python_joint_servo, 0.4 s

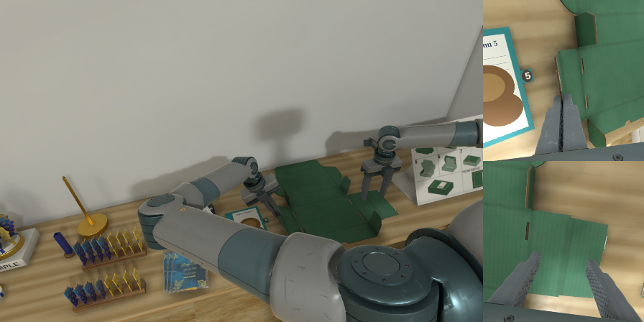R joints 72 36 -93 90 74 -77 57, 628 -205 836, 0 0 -100, -1 -100 0, 70. L joints 71 45 -92 91 94 -59 41, 625 192 862, 0 -40 -92, 0 -92 40, 2. Torso joints 783. Base. Camera -53 408 1645, 79 -12 -60, -22 -97 -8
right.servo_j([1.249, 0.621, -1.615, 1.578, 1.298, -1.338, 1.002])
right.gripper.move(0.070)
left.servo_j([1.243, 0.778, -1.597, 1.590, 1.636, -1.023, 0.723])
left.gripper.move(0.002)
torso.move(0.783)
base.move(0.000, 0.000, 0.000)

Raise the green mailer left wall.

left.servo_j([1.239, 0.799, -1.591, 1.586, 1.646, -1.029, 0.698])
left.gripper.move(0.000)
